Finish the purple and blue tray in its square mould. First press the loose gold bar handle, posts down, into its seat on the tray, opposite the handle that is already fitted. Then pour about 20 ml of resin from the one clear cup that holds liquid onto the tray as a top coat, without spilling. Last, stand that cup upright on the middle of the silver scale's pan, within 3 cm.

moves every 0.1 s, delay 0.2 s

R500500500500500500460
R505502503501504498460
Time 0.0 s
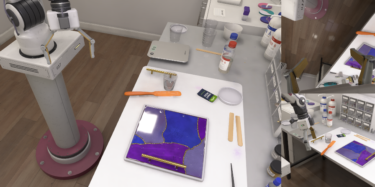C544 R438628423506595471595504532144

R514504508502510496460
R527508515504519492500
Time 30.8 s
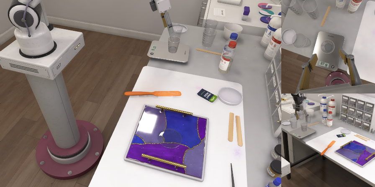C544 R539641512534594507521500402081

hold
hold
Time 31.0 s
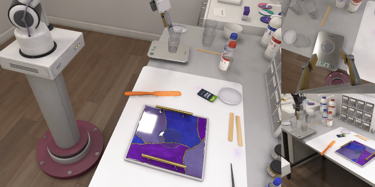C544 R539641512534594507521500402081

hold
hold
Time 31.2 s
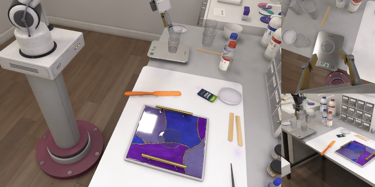C544 R539641512534594507521500402081

hold
hold
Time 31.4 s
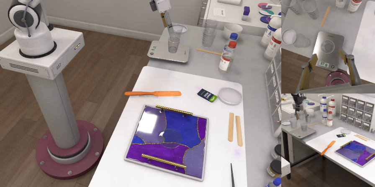C544 R539641512534594507521500402081

hold
hold
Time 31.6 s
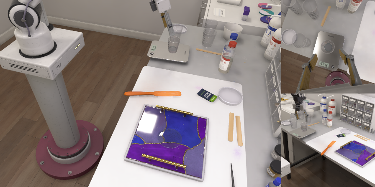C544 R539641512534594507521500402081

done
